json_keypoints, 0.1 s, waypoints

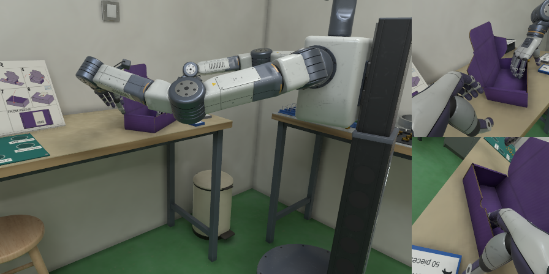R 666 107 842, -2 -9 -100, 38 92 -9, 96, tips 16 -12 123, 21 105 124, 4 106 125, -12 107 122, -28 104 102. L 661 394 941, -2 -47 -88, -82 52 -26, 51, tips 15 -14 124, 21 -80 125, 4 -80 125, -13 -80 122, -27 -83 109. Camera -229 1095 1186, 56 -77 -31, -80 -59 3
{"right": {"points": [668.4, 117.2, 962.0, 643.8, 53.2, 847.7, 687.6, 160.1, 837.3], "thumb": [15.6, -12.0, 123.1], "index": [21.5, 105.2, 124.4], "middle": [4.0, 105.9, 125.4], "ring": [-12.3, 106.6, 121.8], "little": [-28.2, 104.4, 102.2]}, "left": {"points": [663.3, 451.3, 1046.2, 631.6, 412.8, 931.4, 690.0, 375.9, 949.8], "thumb": [15.5, -13.8, 124.3], "index": [21.3, -80.5, 125.2], "middle": [3.9, -79.9, 124.8], "ring": [-12.5, -80.4, 121.7], "little": [-27.1, -82.6, 109.1]}}

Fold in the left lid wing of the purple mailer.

{"right": {"points": [670.1, 118.9, 943.5, 642.2, 49.1, 833.5, 685.2, 155.4, 816.3], "thumb": [15.5, -11.8, 123.6], "index": [21.4, 105.3, 124.5], "middle": [3.7, 101.5, 128.5], "ring": [-12.2, 106.7, 121.7], "little": [-27.8, 103.3, 103.0]}, "left": {"points": [671.1, 461.8, 1042.2, 638.1, 416.6, 930.3, 698.9, 385.1, 947.4], "index": [21.2, -80.7, 125.2], "middle": [4.0, -80.0, 124.7], "ring": [-12.5, -80.6, 121.7], "little": [-27.2, -82.0, 109.1]}}
